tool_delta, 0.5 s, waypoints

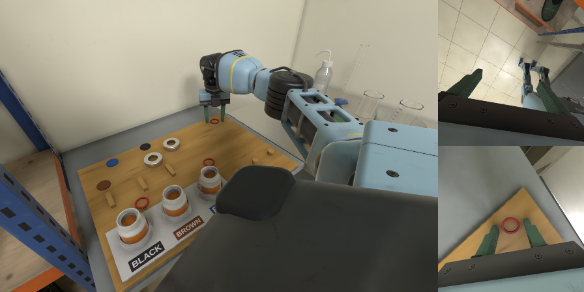R -17 429 687, 1 100 0, 99 -1 17, 50. L -330 161 -279, 0 100 0, 55 0 83, 110. Base. Head -56 40. Camera 455, 0 64 77, 100 0 0

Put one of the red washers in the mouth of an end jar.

R500500500500500500480 L500500500 B500500500
